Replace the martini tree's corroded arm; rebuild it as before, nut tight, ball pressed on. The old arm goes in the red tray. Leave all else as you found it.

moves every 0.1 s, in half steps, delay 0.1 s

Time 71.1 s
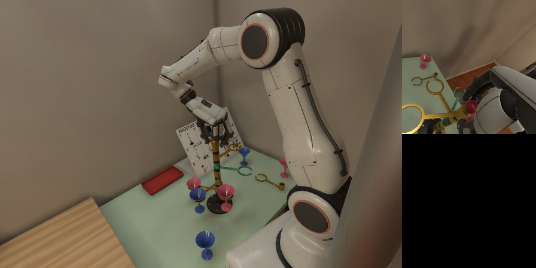C528 R504607433500600502591501458042t521535676i534598678m509598678r486557594l470556584e534511362

R504500498496520502500
R503500496
R501498497499500503500
hold
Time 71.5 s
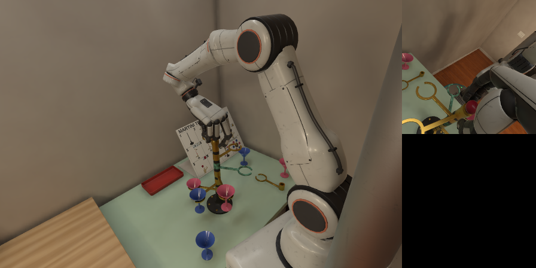C528 R504607432500600500582500443042t521535676i534598678m509598678r486557594l470556584e533513367

Rt500502500i500498500m500497500
Rt500508500i500493500m500491500
Rt500511500i500489500m500488500
Rt500511500i500489500m500487500
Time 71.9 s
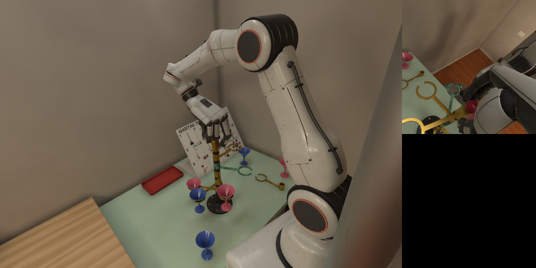C528 R504607432499600500582501443033t521539676i534593678m509593678r486557594l470556584e533513367

Rt500506500i500494500m500494499
Rt500502499i499499499m499498498r500500499
Rt501509497i499497498m499495497r500501497l500500498
Rt502517494i498493497m499492496r500500496l500500496
R502498499500494500500t502518495i499492498m500491497r500500496l501500496
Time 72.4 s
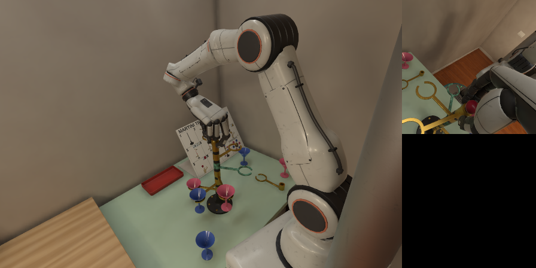C528 R504607432499600500582501443025t521542677i534589678m509588678r486557593l470556584e533513367

R501498497500458500500i499491498r500500496l501501496
R503498496502422499500m500491497r500500496l501501496
R503498496503404501500t501517495r500500496
R501498497502400499500r500501496l500501497
